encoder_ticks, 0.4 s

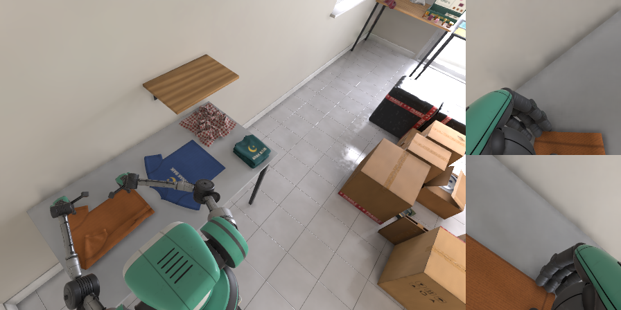R joints 76 28 -63 80 38 -72 46, 679 -105 24, 0 0 -100, 100 2 0, 28, tips 15 26 124, 21 69 125, 4 69 126, -12 70 121, -28 72 109. L joints 74 10 -36 52 23 -68 23, 757 142 27, 1 0 -100, -100 -1 -1, 29, tips 15 -25 125, 21 -68 126, 4 -69 125, -12 -69 122, -28 -71 109. Torso joints 163. Base. Camera -55 48 1225, 33 -50 -80, -73 -67 11
2917,2362,1335,2959,2481,1232,2572,28,15,26,124,21,69,125,4,69,126,-12,70,121,-28,72,109,2888,2164,1641,2645,2304,1273,2309,29,15,-25,125,21,-68,126,4,-69,125,-12,-69,122,-28,-71,109,163,0,0,2048

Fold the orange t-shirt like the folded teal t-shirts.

2909,2362,1333,2957,2474,1241,2575,29,15,25,124,21,69,125,4,68,125,-12,70,121,-28,71,109,2882,2163,1640,2642,2302,1282,2310,29,15,-25,125,21,-69,126,4,-68,124,-12,-69,122,-27,-71,109,163,0,0,2048
